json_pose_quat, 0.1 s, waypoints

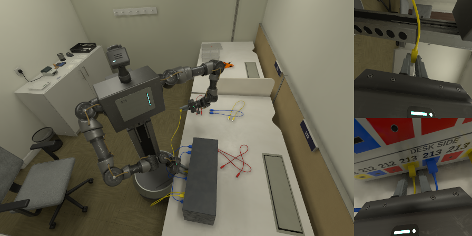R 439 117 43, 49 53 -69, 74 -68 0, 29. L 12 364 181, -42 -88 -21, -19 -13 97, 13. Base. Camera 924 -138 1127, -63 31 -71, 52 85 -9
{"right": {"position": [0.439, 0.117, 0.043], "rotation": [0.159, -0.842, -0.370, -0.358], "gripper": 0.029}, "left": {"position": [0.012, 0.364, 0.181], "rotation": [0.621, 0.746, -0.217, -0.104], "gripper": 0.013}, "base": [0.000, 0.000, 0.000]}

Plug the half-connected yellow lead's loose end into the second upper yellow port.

{"right": {"position": [0.400, 0.072, 0.132], "rotation": [0.160, -0.843, -0.369, -0.356]}, "left": {"position": [0.071, 0.328, 0.221], "rotation": [0.641, 0.714, -0.244, -0.141], "gripper": 0.000}, "base": [0.000, 0.000, 0.001]}
